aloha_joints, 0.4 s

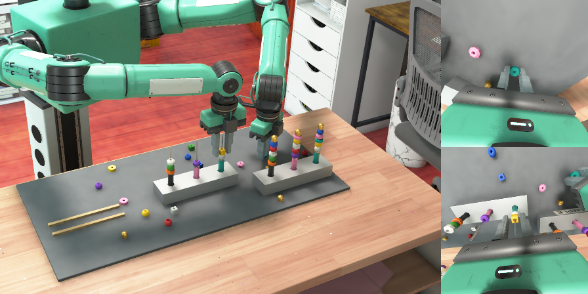R joints 106 9 -103 75 -72 85 -101, 639 34 113, 0 0 -100, 25 97 0, 25. L joints 107 37 -116 92 -76 74 -116, 635 211 22, -1 -1 -100, -23 97 -1, 21. Torso joints 675. Camera 1613 -985 1035, -58 60 -54, 70 71 4
[1.861, 0.643, -2.027, 1.612, -1.334, 1.284, -2.026, 0.19, 1.853, 0.150, -1.790, 1.311, -1.256, 1.478, -1.769, 0.23, 0.675]

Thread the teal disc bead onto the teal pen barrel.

[1.862, 0.644, -2.026, 1.612, -1.333, 1.285, -2.027, 0.17, 1.871, 0.148, -1.776, 1.300, -1.243, 1.500, -1.775, 0.23, 0.675]
